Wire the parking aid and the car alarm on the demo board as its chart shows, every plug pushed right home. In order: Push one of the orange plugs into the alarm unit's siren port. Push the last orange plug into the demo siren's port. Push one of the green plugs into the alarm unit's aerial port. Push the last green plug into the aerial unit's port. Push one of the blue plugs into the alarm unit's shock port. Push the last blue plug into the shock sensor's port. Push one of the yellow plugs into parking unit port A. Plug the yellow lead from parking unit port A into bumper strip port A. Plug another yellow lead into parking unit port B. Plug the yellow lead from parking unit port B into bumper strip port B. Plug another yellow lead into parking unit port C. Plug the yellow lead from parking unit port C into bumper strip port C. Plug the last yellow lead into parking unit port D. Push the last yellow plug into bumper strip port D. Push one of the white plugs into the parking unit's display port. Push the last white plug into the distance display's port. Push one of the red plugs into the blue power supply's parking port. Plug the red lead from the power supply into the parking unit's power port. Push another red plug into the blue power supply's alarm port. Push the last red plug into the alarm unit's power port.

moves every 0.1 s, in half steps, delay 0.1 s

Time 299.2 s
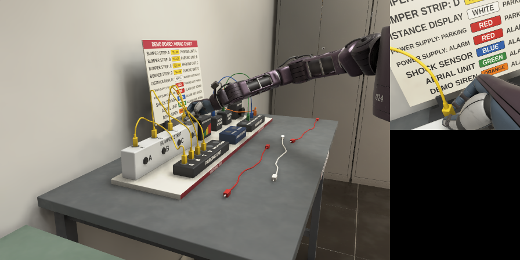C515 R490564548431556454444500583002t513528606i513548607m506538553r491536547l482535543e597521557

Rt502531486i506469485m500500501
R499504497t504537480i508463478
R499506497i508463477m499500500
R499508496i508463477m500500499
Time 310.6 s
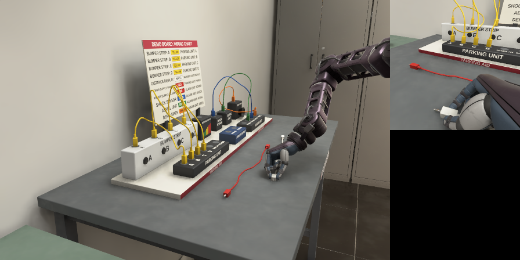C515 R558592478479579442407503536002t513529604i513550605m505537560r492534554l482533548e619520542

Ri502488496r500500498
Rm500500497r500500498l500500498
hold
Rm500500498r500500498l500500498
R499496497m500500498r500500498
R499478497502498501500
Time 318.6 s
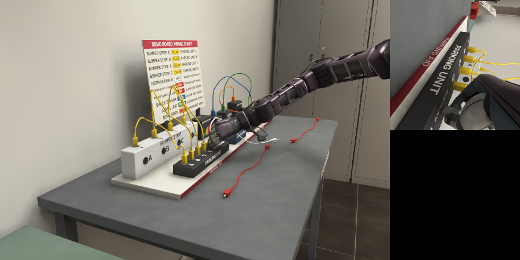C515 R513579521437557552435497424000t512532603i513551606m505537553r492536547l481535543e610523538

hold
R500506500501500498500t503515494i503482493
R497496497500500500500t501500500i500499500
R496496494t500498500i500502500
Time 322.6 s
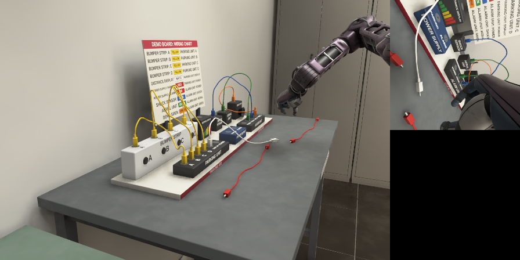C515 R590561560540580544425501566015t512520605i513560606m505536563r492534555l482533550e644488544

R527500519509528492500e445454488
R536502524502530494500e459456484
R544500531497532497500e476458484
R533498521496522499500e489472488
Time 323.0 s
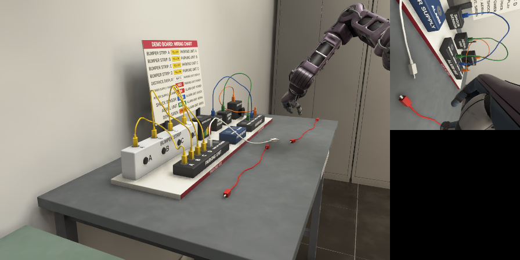C515 R596562565552576538440501580015t512520605i513560606m505536563r492534555l482533550e634479541

R515498507
R503498499
hold
hold
hold
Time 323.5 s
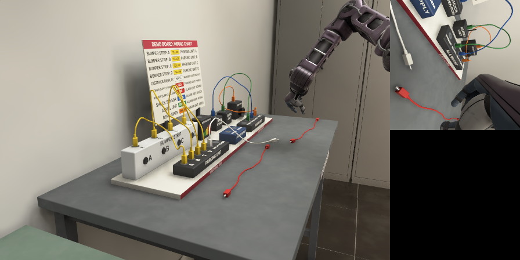C515 R601562567556577532448503585015t512520605i513560606m505536563r492534555l482533550e633475539

hold
R499500497
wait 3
R501500498 B504499500
B517497500
B532494500
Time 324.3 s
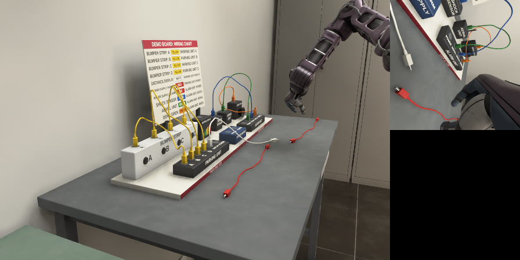C515 R601562567556577532448503585015t512520605i513560606m505536563r492534555l482533550e632475540

B541493500
B542493500
B533494500
B517496500
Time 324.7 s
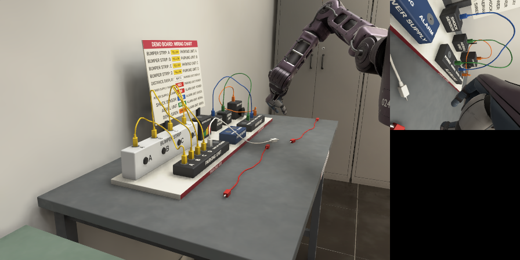C515 R583562569556576531448503585015t512520605i513560606m505536563r492534555l482533550e616475541

hold
hold
hold
hold
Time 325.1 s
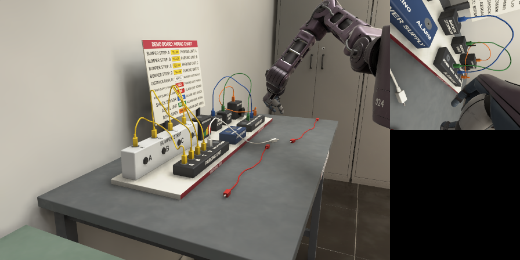C515 R580562570556577532448503585015t512520605i513560606m505536563r492534555l482533550e612475542

hold
hold
hold
R492528504e479520506
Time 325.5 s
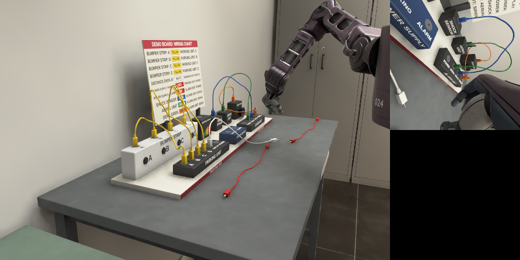C515 R580562570556577532448503585015t512520605i513560606m505536563r492534555l482533550e612475542

R485560508502502501500e460544512
R487580508e455560515
R492582506e466564514
R499570502e481560513
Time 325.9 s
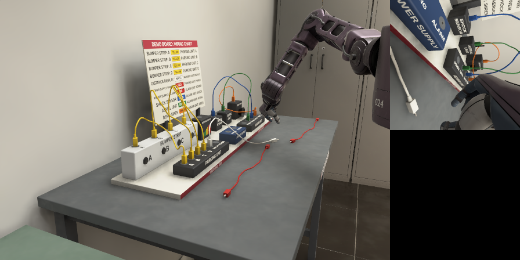C515 R578574571556576531449502586015t512520605i513560606m505536563r492534555l482533550e606482544

R504550499
R504526499
R501510498
hold
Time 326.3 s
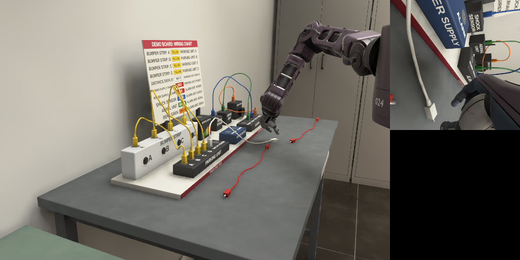C515 R578583572556577531449502586015t512520605i513560606m505536563r492534555l482533550e603492546

hold
hold
R500516500500514500500
R499536497500524500500
R499540497500520500500
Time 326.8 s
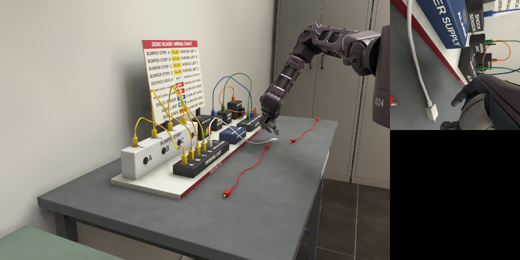C515 R578584572557577530452502588015t512520605i513560606m505536563r492534555l482533550e604495546

R501530498
R501516496
R501506496500500500500
hold
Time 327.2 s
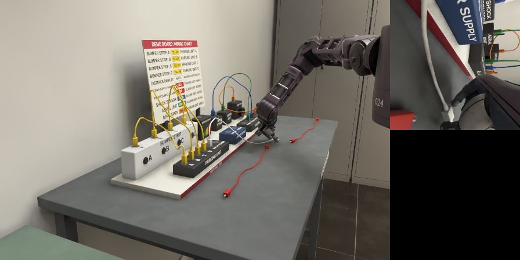C515 R578591572560577524460502591015t512520605i513560606m505536563r492534555l482533550e605505547

hold
Rt500506500i500494500
hold
Rt500506500i500494500
Rt500506500i500493500
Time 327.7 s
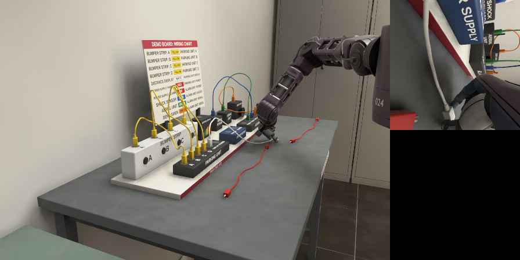C515 R578591572560577524460502592009t512524605i513555606m505536563r492534555l482533550e605505547

Rt500506500i500493500
Rt500506500i501493500
Rt501505498i501495498m500500499
Rt501509496i502490496m500500498r500500499l500501499
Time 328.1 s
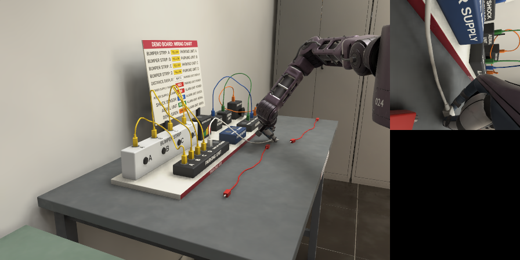C515 R578591572559577524460502591003t512528605i513551607m505536563r492534555l482533550e605505547

Rt501514494i502486494m500500497r500500497l500500498
Ri502487495m500500497
Rm500500497r500500498l501500498
Rt502512496m500500497r500500498l501500498
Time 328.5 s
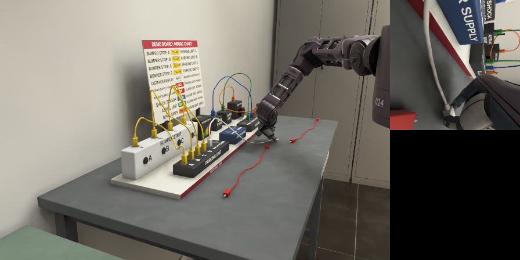C515 R578591572559577524460502591001t512529604i513549606m505536560r492534553l482533548e605505547

Rr500500498
Rm500500497r500500498l500500498
hold
R501494498m500500498r500500498l500500498
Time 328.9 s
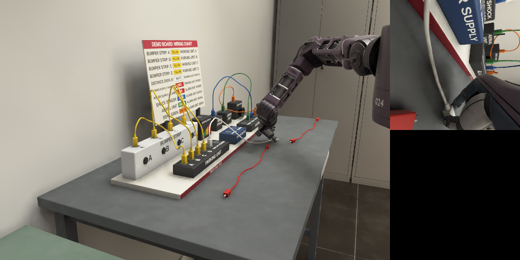C515 R578591572560577524460502591001t513529604i513549606m505537557r492533551l483533546e605505547

R501474498499500502500m500500498l500501498
R501452498498500506500
R501430498496504518500m500501498r500501499
R498418499494506530500
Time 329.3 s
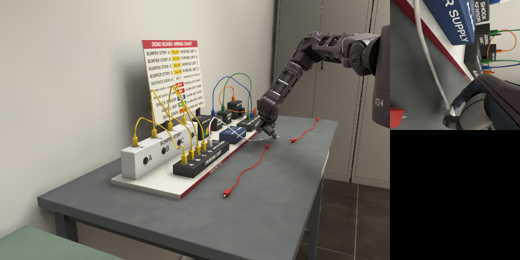C515 R578587572558578524459502591001t513529604i513549606m505537554r492533549l482534544e604498547

R487414500492508537500
R477416501489508539500
R463422503489508539500r499501499l500501499
R454430504489508539500
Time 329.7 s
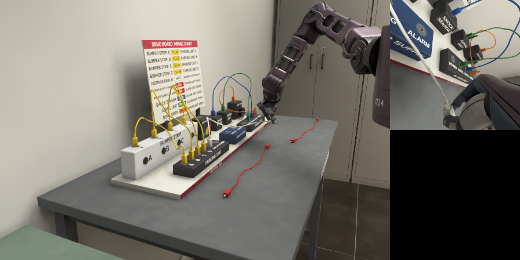C515 R575570572538591517464498593002t513529604i513549606m505538553r492534548l482534543e606475541

R446436503490508537500
R440440504492508537500
R436446504491506539500
R433450505491506539500
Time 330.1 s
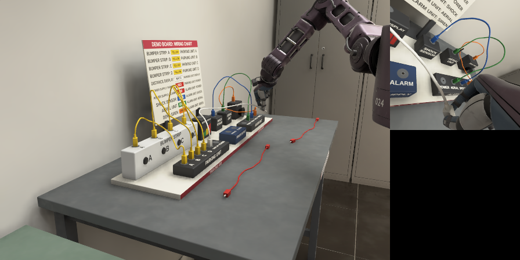C515 R564557572513599509470495595002t513529604i513549606m505538553r491535547l482535543e613467538

R430458507491508539500
R429466506491508539500e503518509
R424472509491506539500
R422478508491506539500
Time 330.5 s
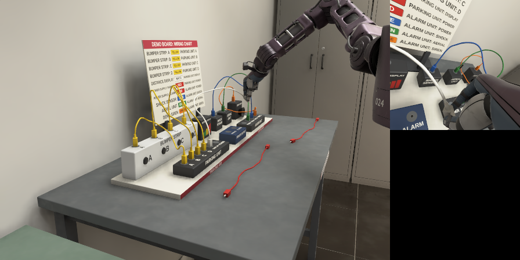C515 R548548574486599503477494597002t513529604i513549606m505538553r491535547l482535543e616468539

R421484510491508539500
R421490510491508539500
R421496510491508539500
R419500509493506540500
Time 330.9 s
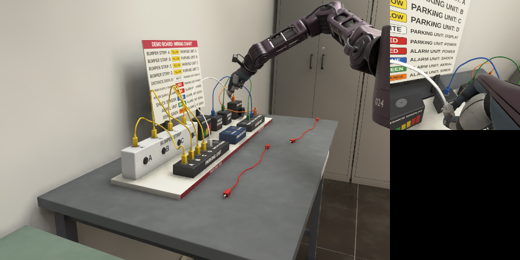C515 R533545576462593498483495598002t513529604i513549606m506538553r491535547l482535543e614478543

R418504511494506538500
R421512510491508539500
R427526510491508539500
R439540507495508536500
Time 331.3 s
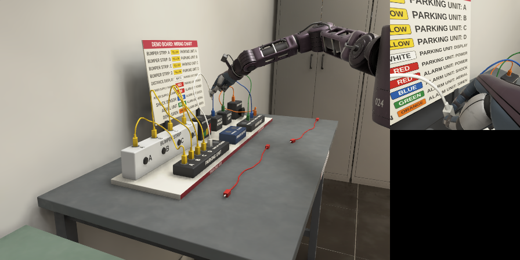C515 R514545579436577495489498599002t513529604i513549606m506538553r491535547l482535543e609494547

R459548503496504526500
R479548499498502514500
R494530498500502506500
hold
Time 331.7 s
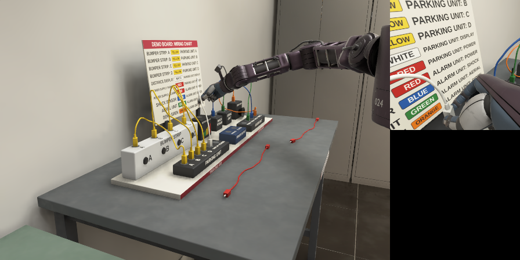C515 R504552580423564494493500600002t513529604i513549606m505538553r491535547l482535543e604508547

hold
hold
hold
R501500496
R502502494
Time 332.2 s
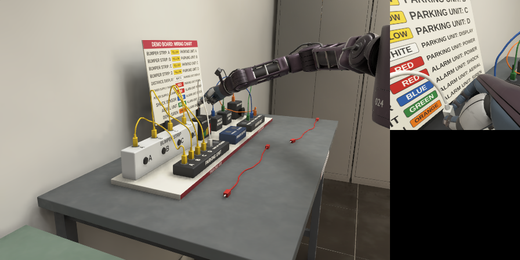C515 R504555580422562495493500600002t513529604i513549606m506538553r491535547l482535543e603509547

R502504492
R503506490501500498500
R501506490
R501506490
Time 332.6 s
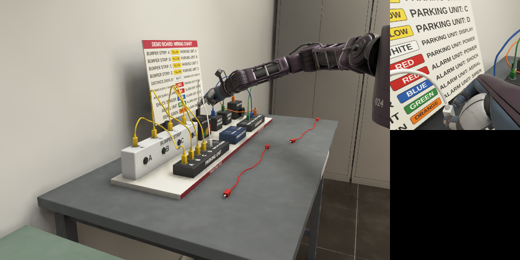C515 R504556579422563495494500600002t513529604i513549606m506538553r491535547l482535543e603509547

R501508490
R501508490499500497500
R501506490
R502506492
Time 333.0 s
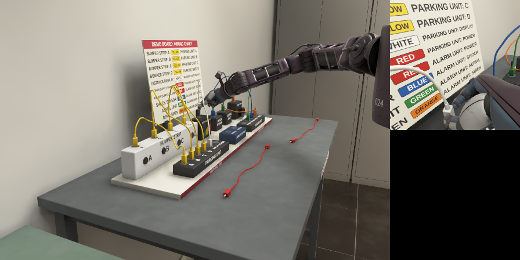C515 R504558578423564495494501600002t513529604i513549606m506538553r491535547l482535543e603510547

R501510496
R501512498
R501510498
R501508498
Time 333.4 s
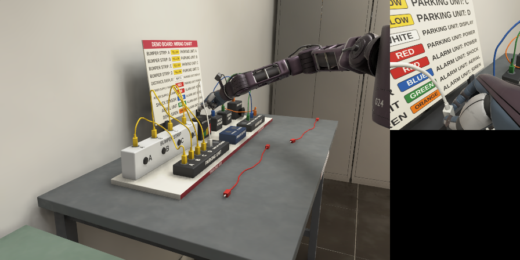C515 R505560577423564495494501600002t513529604i513549606m506538553r491535547l482535543e603511547

R501508498
R501508498
R501508498
hold
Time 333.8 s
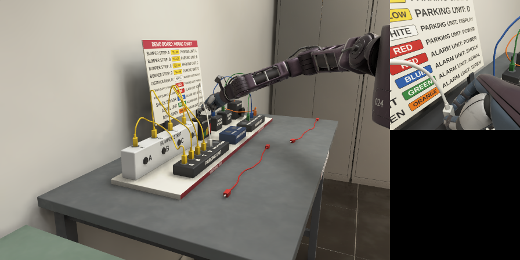C515 R505562577423564495494501600002t513529604i513549606m506538553r491535547l482535543e603512546

hold
hold
Rt503520492i504480491m500500501r500501500l500500501
Rt504530485i506471483
R499502496t505532483i507469481
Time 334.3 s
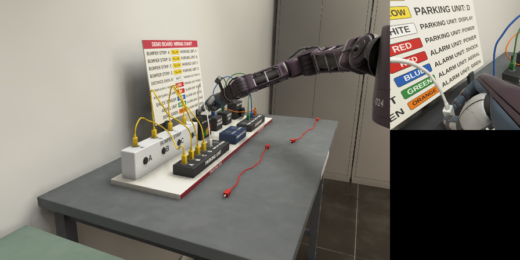C515 R505563577423564495494501600002t513529604i513549605m506538553r491535547l482535543e602513546

R500504494
R500506494m500500499l500500499
R497508495
R497510495
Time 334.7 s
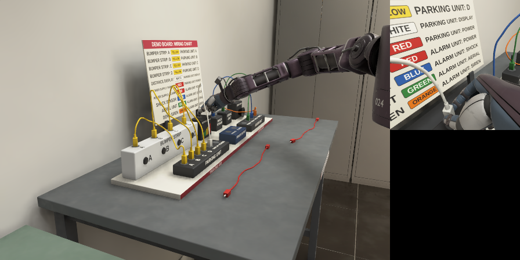C515 R505563577423564495494501600001t513530604i513549605m506538553r491536547l482535543e602513546

R499510496
R499512496
R499514496
R497516495
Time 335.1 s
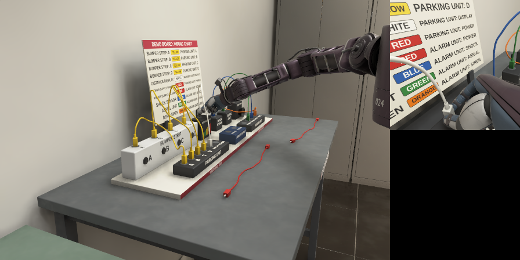C515 R505564577423564495494500600001t513530604i513549605m506538553r491536547l481535543e602514546

R497518495
R497520495
R497520495
hold
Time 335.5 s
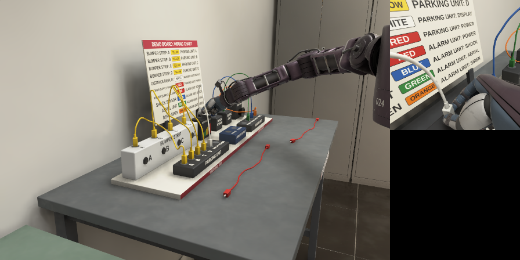C515 R505566577423563495494500600001t514530604i514549605m506538553r491536547l481535543e602515546

hold
R499506497t501524489i504475487
R501496498500500500500t500508497i501491497
R500496500t500499500i499501500
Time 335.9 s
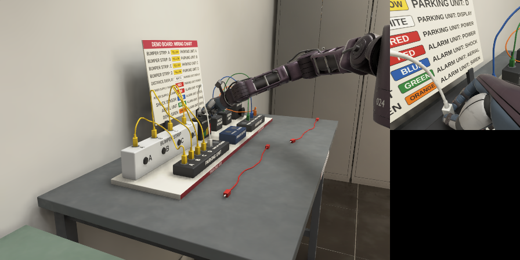C515 R505566577423563495494500600001t515530604i514549605m506538553r491536547l481535543e602515546

Rt500497500i499503500
Rt501496500i500505500
R504494499t500491500i500510500m500499504r500500501l500499503
R515480501t499493500i499507500r500498506
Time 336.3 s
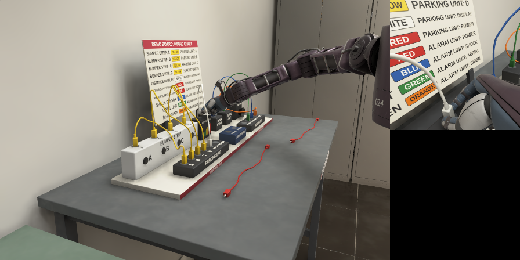C515 R505566577423563495494500600005t514526604i513551605m506538553r491536547l481535543e602514546

R530464499m500499506r500498505l501499505
R548444495499502497500t499499500m500500505r500500502l501500502
R561432486500500494500m500500502r500500502l500500501
R573440477501498490500m500500502r500499502l500500501e546396494
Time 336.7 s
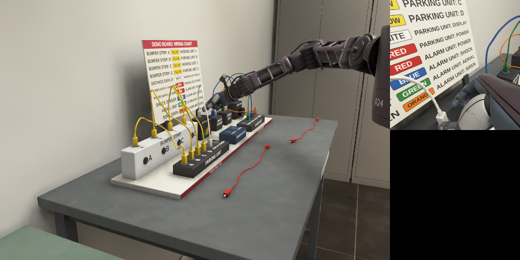C515 R509561577423563495494500600016t513519604i512559605m506536558r492534552l482534547e606504547

R576462468503494484500m500500502r500499503e551424491
R566480471509488484500r500500502l500500501e549454493
R550490474518482485500m500500502l500500501e542472495
R541494478521480480500e532478493
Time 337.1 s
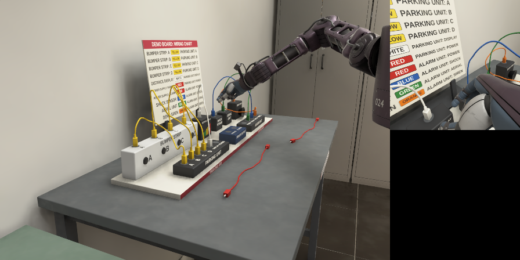C515 R523550573428569495492499600016t513519604i512559605m506536561r492533555l482534548e616486546

R539494477521480473500l501500501
R537496476520482471500
R537500476520482471500
R537504476519480473500l500499501
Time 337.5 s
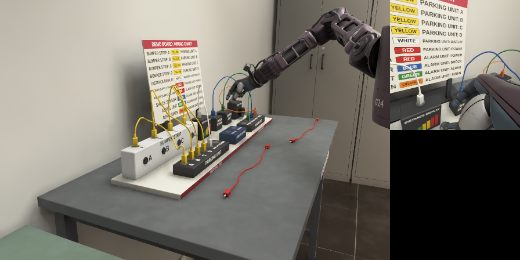C515 R533550569440580497477487596016t513519604i512559605m506536562r492534555l482534549e620480544

R537506478519480473500
R535510478519482473500
R535512476520482471500
R533514477520482471500
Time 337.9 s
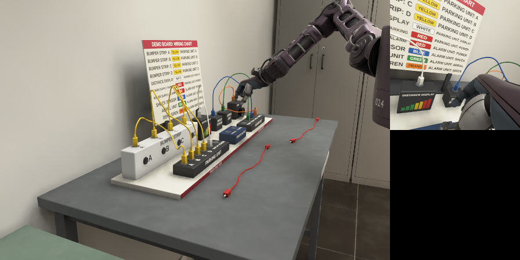C515 R542551564459591503459479589016t513519604i512559605m506536562r492534555l482533550e621473541

R533516477520480471500
R533520477518480470500
R532522479518482472500e475482492
R532524479519482473500
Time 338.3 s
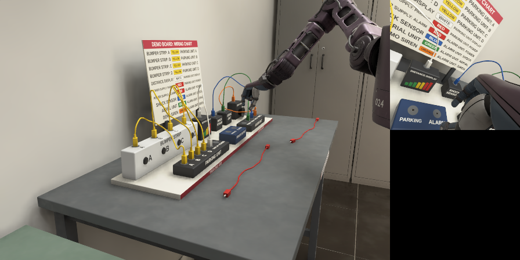C515 R549554560476596512445477580016t513519604i512559605m506536562r492534555l482533550e618468539

R530524478519482473500
R530526478520482471500
R530528480520482471500
R528530480520482471500
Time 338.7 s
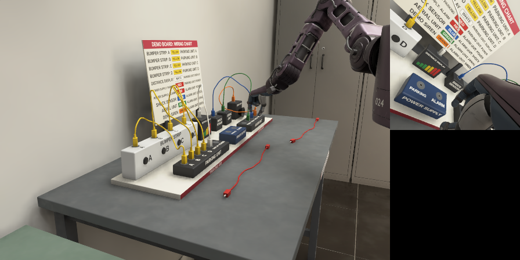C515 R557560556495597525429479567016t513519604i512559605m506536562r492534555l482533550e613467538

R528532480519480473500
R525532481519480473500
R525536481520482471500
R522538484520482471500e460534508
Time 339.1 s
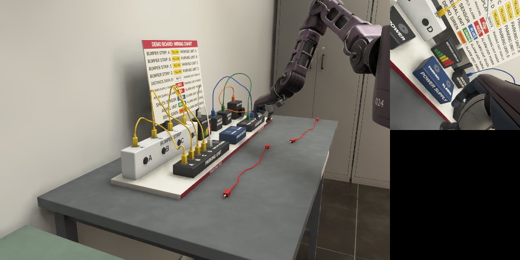C515 R563567553510592539417486554016t513519604i512559605m506536562r492534555l482533550e607470539

R520540485520482471500e458540507
R512542489519482473500
R505546491519482475500
R502548494512488483500
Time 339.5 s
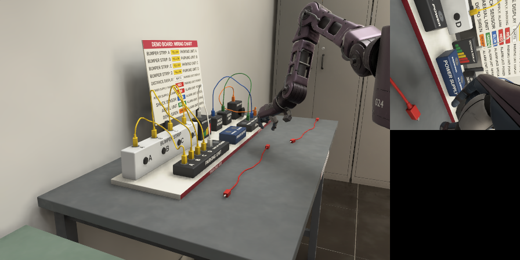C515 R567575551522582553409497541016t513519604i512559605m506536562r492534555l482533550e600479541

R501546496
R501528498
hold
hold
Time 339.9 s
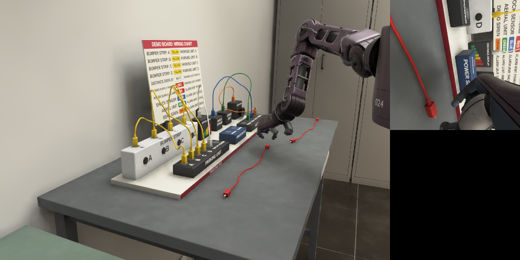C515 R568583551525577559407503536016t513519604i512559605m506536562r492534555l482533550e600491545

hold
R499520497500508500500
R497538495502516501500
R499540496500512500500
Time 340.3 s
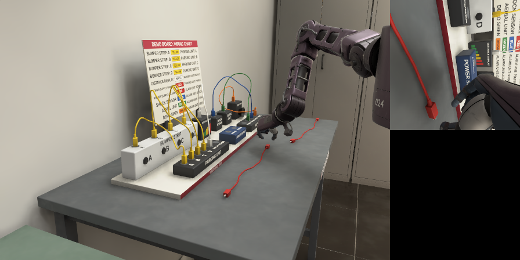C515 R568585550526577558408502538016t513519604i512559605m506536562r492534555l482533550e601493545

R501530496
R501516496500500500500
hold
hold
